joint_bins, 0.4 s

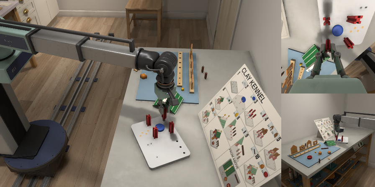R joints 17 92 227 220 0 -92 46, 917 -264 84, 0 0 -100, -89 -45 0, 15. Torso joints 615. Camera 936 -1012 826, -12 74 -66, 99 12 -4

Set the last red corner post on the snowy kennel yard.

128 127 128 128 128 129 128 25 128
